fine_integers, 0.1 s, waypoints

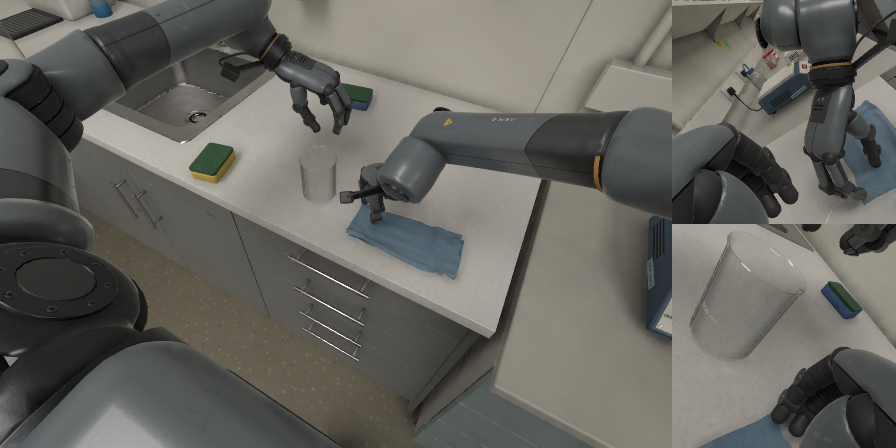R 550 206 23, 1 0 -100, 79 62 1, 36, tips 17 20 123, 26 73 125, 6 73 124, -13 40 66. L 591 335 148, 7 -23 -97, -25 94 -24, 27, tips 17 -25 124, 26 -69 125, 6 -69 125, -13 -40 66. Camera 115 38 555, 53 31 -79, 50 -87 0
54993,20568,2260,13706,28165,52,3617,1662,2036,12343,2588,7282,12474,560,7324,12427,-1312,4036,6641,59071,33452,14814,-3993,30581,-3736,2748,1675,-2488,12357,2550,-6886,12492,560,-6886,12497,-1308,-3990,6626

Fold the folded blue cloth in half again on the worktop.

55159,20692,1460,13706,28175,49,3613,1669,2063,12344,2629,7255,12471,560,7279,12423,-1348,4019,6595,59038,33483,14856,-4068,30575,-3664,2763,1683,-2434,12431,2523,-6893,12489,560,-6891,12494,-1336,-3995,6574
